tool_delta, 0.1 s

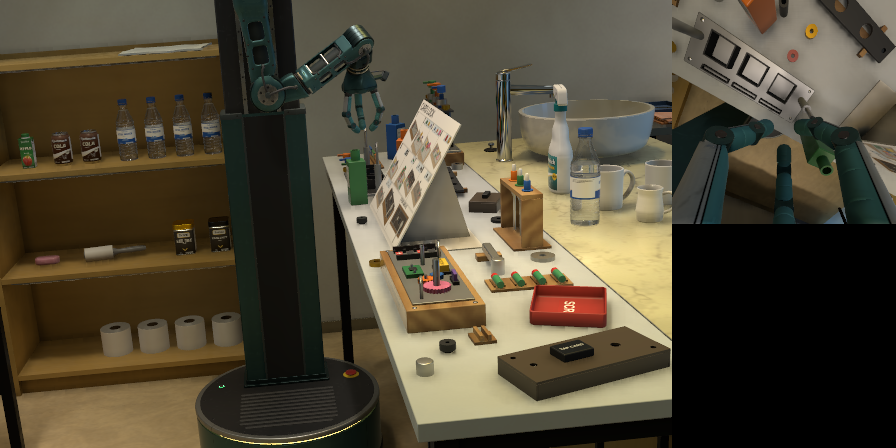R 50 370 2357, 5 100 3, 12 2 -99, 29, tips 0 -23 152, 20 11 152, -20 11 152. Base. Camera 1373, -2 26 97, 100 7 0

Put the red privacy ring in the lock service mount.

R500501500500500500501t500500500i500500500m500500500 B486500500
